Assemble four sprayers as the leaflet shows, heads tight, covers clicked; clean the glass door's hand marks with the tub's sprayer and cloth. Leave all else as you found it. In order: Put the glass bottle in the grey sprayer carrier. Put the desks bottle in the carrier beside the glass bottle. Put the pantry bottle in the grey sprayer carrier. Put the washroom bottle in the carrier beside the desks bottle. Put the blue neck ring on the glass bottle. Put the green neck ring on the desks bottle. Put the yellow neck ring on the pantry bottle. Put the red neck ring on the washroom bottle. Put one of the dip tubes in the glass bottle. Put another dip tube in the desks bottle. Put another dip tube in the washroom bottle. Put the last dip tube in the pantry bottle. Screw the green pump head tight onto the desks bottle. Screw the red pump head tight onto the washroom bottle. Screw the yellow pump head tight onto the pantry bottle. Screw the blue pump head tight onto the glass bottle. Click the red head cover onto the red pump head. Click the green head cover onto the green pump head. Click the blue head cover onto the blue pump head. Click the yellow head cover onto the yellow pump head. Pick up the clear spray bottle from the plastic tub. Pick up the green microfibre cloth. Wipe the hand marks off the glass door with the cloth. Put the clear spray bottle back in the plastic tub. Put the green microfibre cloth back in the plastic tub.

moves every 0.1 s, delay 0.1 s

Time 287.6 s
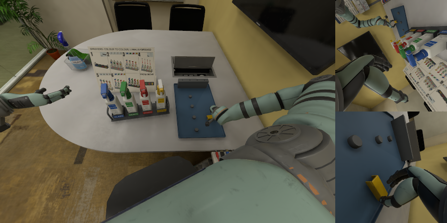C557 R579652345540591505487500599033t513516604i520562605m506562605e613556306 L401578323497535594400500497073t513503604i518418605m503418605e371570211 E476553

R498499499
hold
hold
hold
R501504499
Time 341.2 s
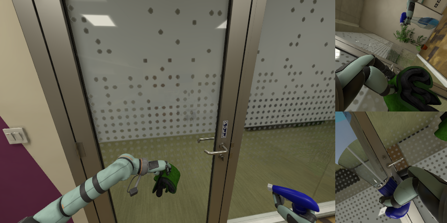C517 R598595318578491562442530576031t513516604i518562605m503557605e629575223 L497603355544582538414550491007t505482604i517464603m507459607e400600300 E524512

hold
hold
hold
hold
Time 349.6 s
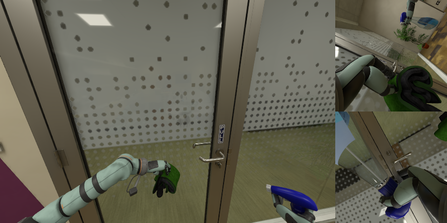C517 R597595319578491562442530576030t513517604i518562605m503557605e628576224 L496603355543582538414550491007t505482604i517464603m507459607e398600301 E524512

hold
hold
hold
hold
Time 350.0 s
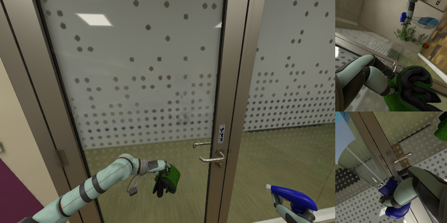C517 R597595319578491562442530576030t513517604i518562605m503557605e628576224 L496603355543582538414550491007t505482604i517464603m507459607e398600301 E524512

hold
hold
hold
hold
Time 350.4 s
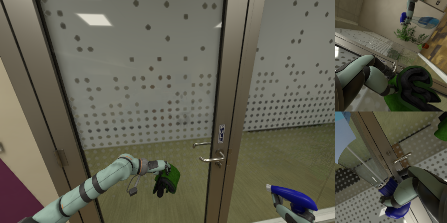C517 R597595319578491562442530576030t513517604i518562605m503557605e628576224 L496603355543582538414550491007t505482604i517464603m507459607e398600301 E524512

hold
hold
hold
hold
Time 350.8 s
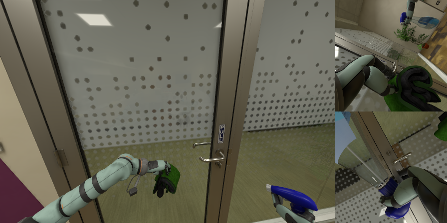C517 R597595319578491562442530576030t513517604i518562605m503557605e628576224 L496603355543582538414550491007t505482604i517464603m507459607e398600301 E524512

hold
hold
hold
hold
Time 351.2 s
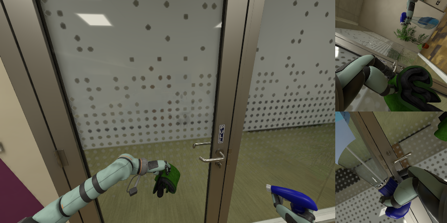C517 R597595319578491562442530576030t513517604i518562605m503557605e628576224 L496603355543582538414550491007t505482604i517464603m507459607e398600301 E524512

hold
hold
hold
hold
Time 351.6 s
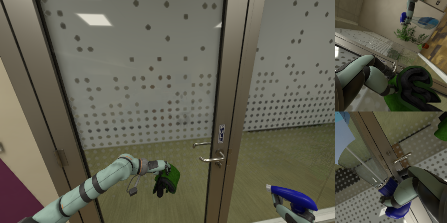C517 R597595319578491562442530576030t513517604i518562605m503557605e628576224 L496603355543582538414550491007t505482604i517464603m507459607e398600301 E524512

hold
hold
hold
hold
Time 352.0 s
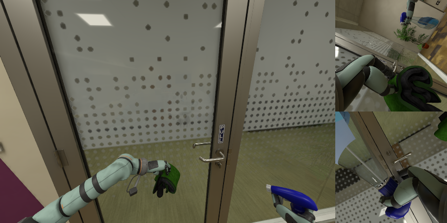C517 R597595319578491562442530576030t513517604i518561605m503557605e628576224 L496603355543582538414550491007t505482604i517464603m507459607e398600301 E524512

hold
hold
R495493501500501500500
R488486505501503501500
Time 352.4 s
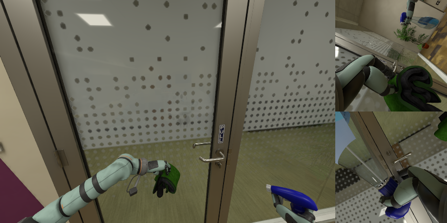C517 R597595319578491562442530576030t513517604i518561605m503557605e628576224 L496603355543582538414550491007t505482604i517464603m507459607e398600301 E524512

R479477509503505502500
R471469513504507503500
R465463516504509504500
R462460517505509504500e465515555
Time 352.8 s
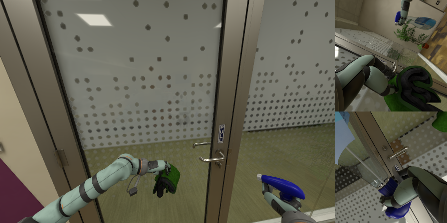C516 R589586323582491556447524581030t513517604i518561605m503557605e623580236 L496603355543582538414550491007t505482604i517464603m507459607e398600301 E524512

R461459517505509504500e458511555
R461458517505510504500e451507553
R461458516506510504500
R461459516506509504500
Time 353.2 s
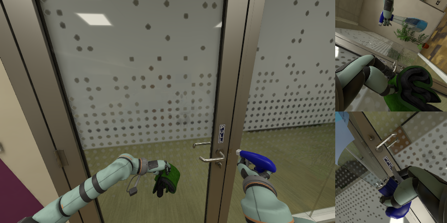C517 R572568331590494543458515590030t513517604i518561605m503557605e604586260 L496602355543582538414550491007t505482604i517464603m507459607e398600300 E524512

R462459517505509504500
R463459516505509503500
R466461514506508503500
R470466513505507503500e459471518
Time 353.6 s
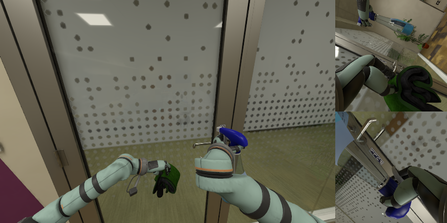C517 R556551339596497528472506596030t512517604i518561605m503557605e578581277 L496603355543582538414550491007t505482604i517464603m507459607e399600300 E524512

R479474509504505502500t500505499
R488482505503503501500
R496491501
R500497499
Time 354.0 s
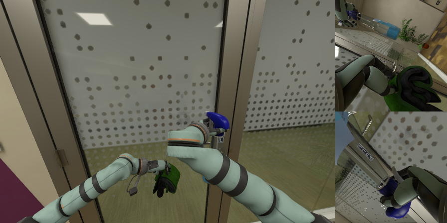C517 R546540343598499520480500598030t512517604i518561605m503557605e564571283 L496602355544582538414550491007t505482604i517464603m507459607e399600300 E524512

hold
hold
hold
hold
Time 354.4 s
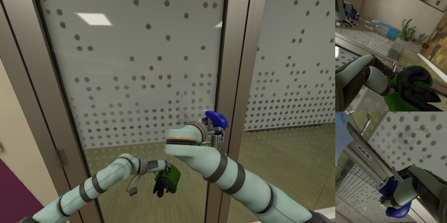C517 R545539344598499520480499598030t513517604i518561605m503557605e563571283 L496602355543582538414550491007t505482604i517464603m507459607e399600300 E524512

R501497497
R502497497500500501500
hold
hold
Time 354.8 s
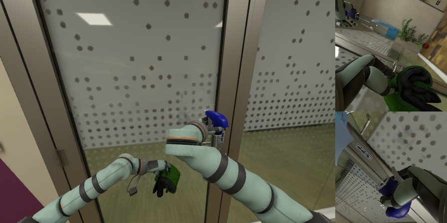C517 R545539343598499520480499598030t513517604i518561605m503557605e564571283 L496602355544582538414550491007t505482604i517464603m507459607e399600300 E524512

hold
hold
hold
hold
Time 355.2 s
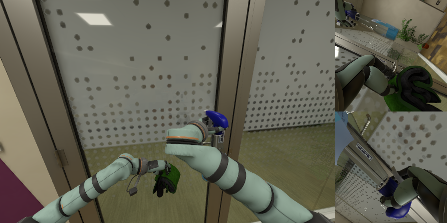C517 R545539343598500520480499598030t513517604i518561605m503557605e563571283 L496602355544582538414550491007t505482604i517464603m507459607e399600300 E524512

Rt501507499i499494499m500499499
Rt502516496i499488497m500496498
Rt502524493i499484495m500493497
hold
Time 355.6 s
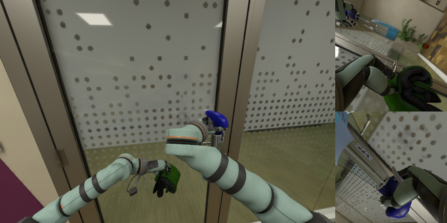C517 R545539343598500520480499598027t513518603i518559605m503556604e563571283 L496602355543582538414550491007t505482604i517464603m507459607e399600300 E524512

R500499498t501516495i500489497m500495499
Rt500501500i500499501m500501501
R501498498t499492502i500505502m500504501
Rt499492502i500505501m500505501
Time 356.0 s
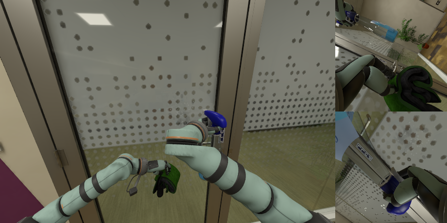C517 R545539343598500520480499598012t514528601i518554603m503551602e563571283 L496602355544582538414550491007t505482604i517464603m507459607e399600300 E524512

hold
Rt500501500
Rm500501500
hold
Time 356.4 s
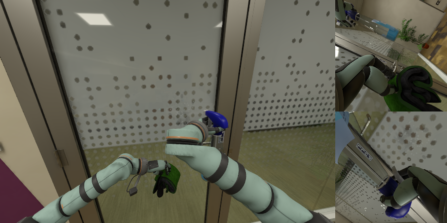C517 R545539343598500520480499598027t514518603i518560604m503556603e563571283 L496602355543582538414550491007t505482604i517464603m507459607e399600300 E524512

Rt499503499i499498500
hold
hold
Rt499503500i500497500
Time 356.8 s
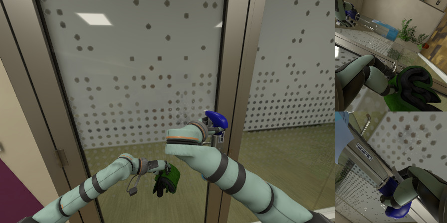C517 R545539343598500520480499598027t514518603i518560604m503556603e564571283 L496602355544582538414550491007t505482604i517464603m507459607e399600300 E524512

hold
R500502498
R500510498
R501519498
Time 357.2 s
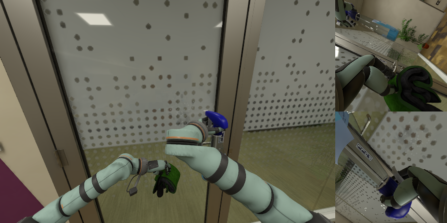C517 R545539343598500520480499598027t514518603i517559604m503556603e564571283 L496602355544582538414550491007t505482604i517464603m507459607e399600300 E524512

R501528498t499504499i500497500
R501534498
R501535498t499505499e506518494
R501532498i500496499
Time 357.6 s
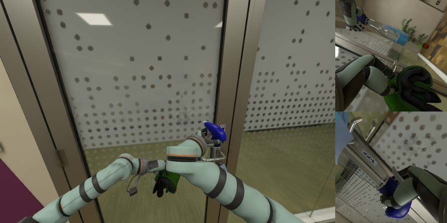C517 R545550343598499520480499598027t514519603i518559604m503556603e565580281 L496602355543582538414550491007t505482604i517464603m507459607e399600300 E524512

R501525498
R500515498
R500505498
Rt500505500
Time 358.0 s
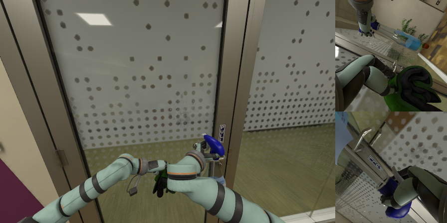C517 R545564343598499520480499598026t513519602i518558604m503556603e567586279 L496602355543582538414550491007t505482604i517464603m507459607e399600300 E524512

Rt499501502i500502501m500501502
Rt499505502i500503501m500499502
Rt499504501i500503501
Rt499499500m500496500
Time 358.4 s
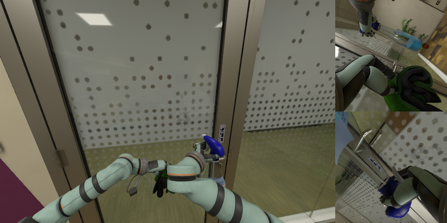C517 R545565343598499520480499598029t513518604i518561605m503557605e567586278 L496602355543582538414550491007t505482604i517464603m507459607e399600300 E524512

Rt500504499i500498500m500499500
Rt501515497i499490499m500497499
Rt502526492i499484496m500494497
Rt502528490i499481495m500492496
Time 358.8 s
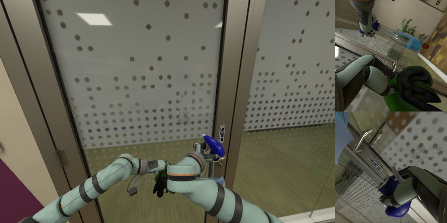C517 R545565343598500520480499598027t514519604i518563605m503554605e567586278 L496602355544582538414550491007t505482604i517464603m507459607e399600300 E524512

Rt501525491
Rt500518493m500494498
Rt499512496i500494499m500495499
Rt500503499i500499500m500499500
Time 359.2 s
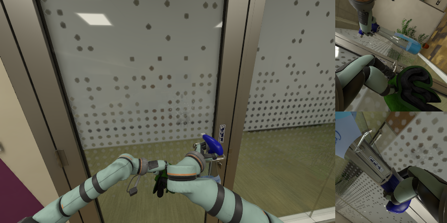C517 R545565343598499520480499598006t515532601i517552602m503550602e567586278 L496602355544582538414550491007t505482604i517464603m507459607e399600300 E524512

Rt500499500i500502500m500501500
Rt500500499i500502500m500502500
Rt500502499i500501500m500503500
Rt500503499m500503500
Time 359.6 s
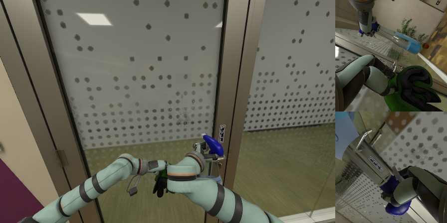C517 R545565343598499520480499598017t515524603i518557603m503551603e567586278 L496602355544582538414550491007t505482604i517464603m507459607e399600300 E524512

Ri500499500m500503500
hold
Rt500506498
Rt500507498i499496499
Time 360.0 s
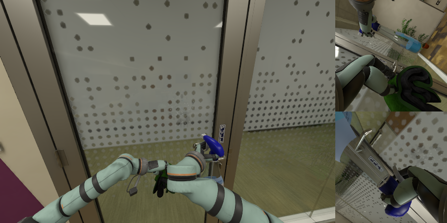C517 R545565343598499520480499598022t515522602i518560603m503555603e567586278 L496602355544582538414550491007t505482604i517464603m507459607e399600300 E524512

hold
Rt500507498i499495499
Rt500508498
Ri500495500
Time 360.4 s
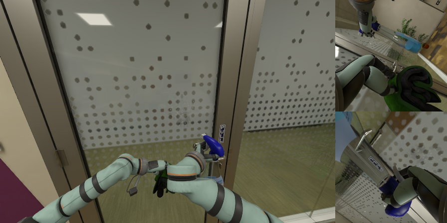C517 R545565343598499520480499598021t515524602i517559603m503555603e567586278 L496602355544582538414550491007t505482604i517464603m507459607e399600300 E524512

Rt500508498
Rt500508499i500494500
Rt500509498
hold
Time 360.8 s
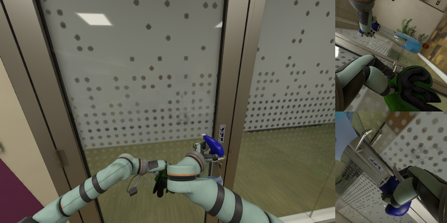C517 R545565343598499520480499598019t515525601i517559603m503555603e567586278 L496602355544582538414550491007t505482604i517464603m507459607e399600300 E524512

Ri500494499
hold
Rt500509498
hold
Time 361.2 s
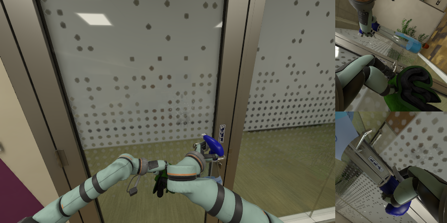C517 R545565343598499520480499598018t515526601i517558603m503555603e567586278 L496602355544582538414550491007t505482604i517464603m507459607e399600300 E524512

hold
hold
hold
Rt500507499i499494499
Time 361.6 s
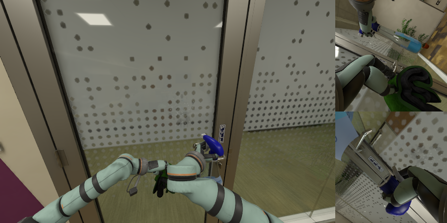C517 R545565343598500520480499598017t515527601i518558603m503555603e567586278 L496602355544582538414550491007t505482604i517464603m507459607e399600300 E524512

hold
hold
hold
hold
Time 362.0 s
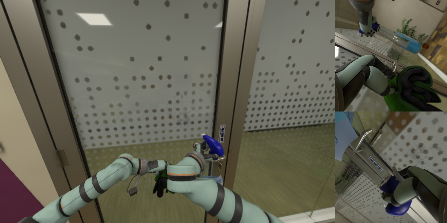C517 R545565343598500520480499598018t515526602i517557603m503555603e567586278 L496602355544582538414550491007t505482604i517464603m507459607e399600300 E524512

hold
Rt501507499
hold
hold
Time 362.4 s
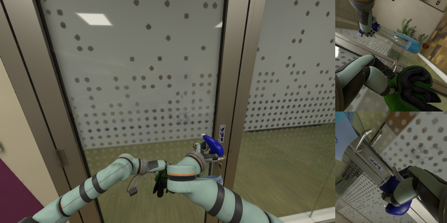C517 R545565343598500520480499598018t515526602i517557603m503555603e567586278 L496602355544582538414550491007t505482604i517464603m507459607e399600300 E524512

Rt501508498
Rt500508498
hold
hold
